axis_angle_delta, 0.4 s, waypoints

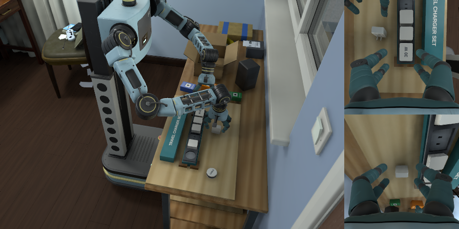R 507 -224 104, 0 17 -99, -100 10 1, 57, tips 19 -37 131, 19 37 131, -19 37 131, -19 -37 131. L 427 -81 128, 1 -48 -88, -100 0 -1, 57, tips 19 37 131, 19 -37 131, -19 -37 131, -19 37 131. Base. Camera 500 -1156 1045, -16 71 -69, 98 22 0

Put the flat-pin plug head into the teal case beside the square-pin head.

right position: 0.1 1.6 -2.2; rotation: -0.24 -0.96 0.17 0.2; gripper: 5.8; thumb: 0.0 0.0 0.0; index: 0.0 0.0 0.0; middle: 0.0 0.0 0.0; ring: 0.0 0.0 0.0
left position: 3.2 8.8 4.5; rotation: 0.33 0.79 -0.52 0.2; gripper: 5.7; thumb: 0.0 0.1 0.0; index: 0.0 0.0 0.0; middle: 0.0 0.0 0.0; ring: 0.0 0.0 0.0
base: 0.0 0.0 0.0
